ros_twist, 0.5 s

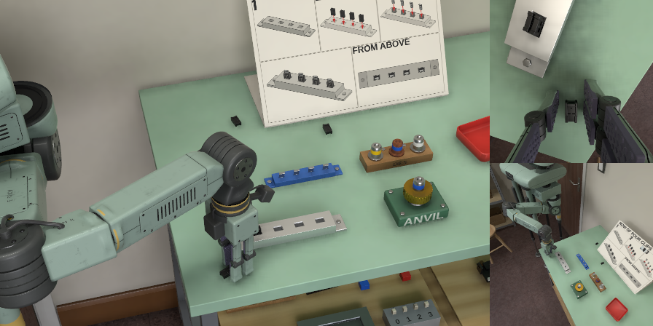R 488 -275 19, 0 0 -100, 17 -99 0, 28. Base. Camera 86 -1140 1121, 33 66 -67, 88 -47 -3

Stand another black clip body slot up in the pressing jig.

twist: {linear: {x: 0.000, y: 0.000, z: 0.000}, angular: {x: 0.00, y: 0.00, z: 0.00}}
gripper: {position: 0.012}
cmd_vel: {linear: {x: 0.000, y: 0.000}, angular: {z: 0.000}}
